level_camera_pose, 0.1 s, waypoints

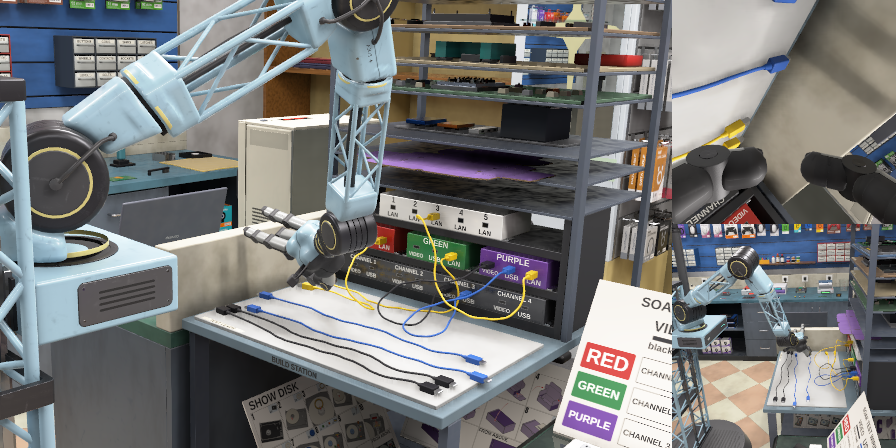R -68 469 1643, -37 47 80, -72 -69 8, 22, tips 0 -24 158, 30 119 162, 0 22 160, -30 123 159. Base. Camera 579, 1 23 97, 100 -3 0
R483617661463547580428431508022t500500500i500500500m500500500r500500500 B500500500

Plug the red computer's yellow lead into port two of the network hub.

R480618665462554575420440503022i500505494r500503497
